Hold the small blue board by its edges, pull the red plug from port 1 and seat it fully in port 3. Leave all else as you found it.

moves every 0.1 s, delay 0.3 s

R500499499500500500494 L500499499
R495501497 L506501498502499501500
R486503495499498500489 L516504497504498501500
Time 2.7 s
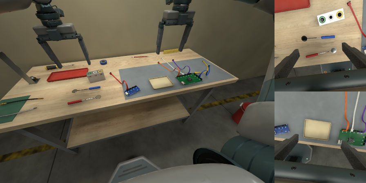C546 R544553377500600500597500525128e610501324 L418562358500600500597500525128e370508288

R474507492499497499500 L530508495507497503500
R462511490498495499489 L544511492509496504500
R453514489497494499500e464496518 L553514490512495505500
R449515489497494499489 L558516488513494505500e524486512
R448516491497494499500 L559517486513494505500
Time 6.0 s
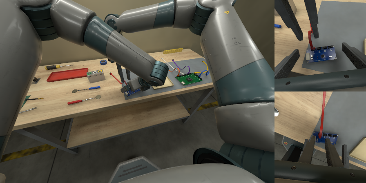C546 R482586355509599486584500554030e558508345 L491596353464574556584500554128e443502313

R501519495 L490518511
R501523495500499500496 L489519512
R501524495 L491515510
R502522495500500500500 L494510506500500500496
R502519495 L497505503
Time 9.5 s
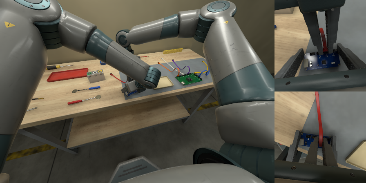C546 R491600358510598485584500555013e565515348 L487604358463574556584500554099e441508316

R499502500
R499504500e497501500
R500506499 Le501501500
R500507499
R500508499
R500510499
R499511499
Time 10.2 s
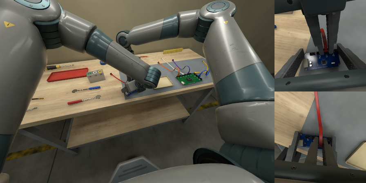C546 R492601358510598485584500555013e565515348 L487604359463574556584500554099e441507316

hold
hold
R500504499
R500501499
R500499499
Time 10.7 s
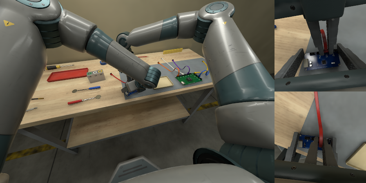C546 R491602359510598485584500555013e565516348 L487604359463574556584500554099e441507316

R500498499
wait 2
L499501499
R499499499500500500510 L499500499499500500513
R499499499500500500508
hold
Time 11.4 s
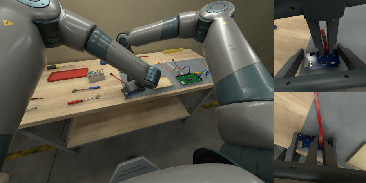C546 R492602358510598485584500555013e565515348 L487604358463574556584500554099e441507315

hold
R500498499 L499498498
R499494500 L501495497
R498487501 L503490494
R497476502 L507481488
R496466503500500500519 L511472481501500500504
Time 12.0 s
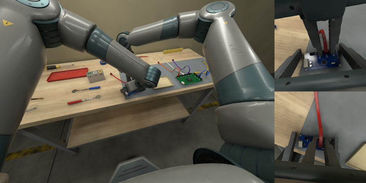C546 R492602358510598485584500555021e565515348 L487604358463575556584501554112e441507315

R495455505e493480493 L515463476
R495448506500500499532 L517458473500500500512
R494447507 L516457474
R495453506500500500511 L514461476
R495464504500500500500 L511469481e506481487
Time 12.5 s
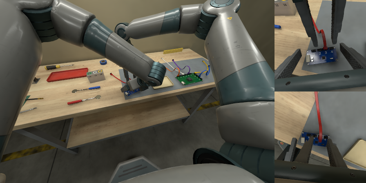C546 R491592360509598485584500555040e565511346 L490596353463574556584500554116e442502312

R497475502 L507478486
R498486500 L504487491
hold
L500498498
hold
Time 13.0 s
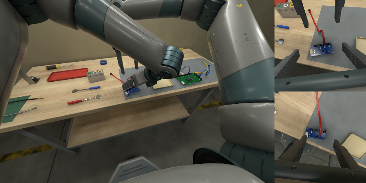C546 R489573363510598485584500555080e562503343 L496580344463574556584501554128e445491306

hold
hold
hold
hold
hold
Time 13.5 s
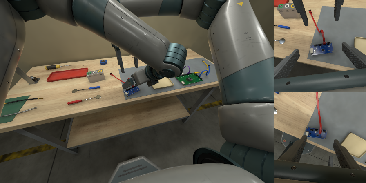C546 R489572363510598485584500555080e562503343 L496580344463574556584501554128e446491306

hold
hold
hold
hold
hold
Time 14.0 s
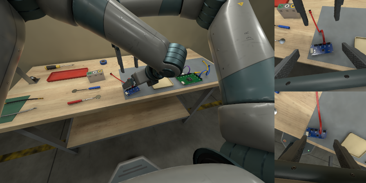C546 R489572363510598485584500555080e562503343 L496580344463574556584501554128e446491306

done
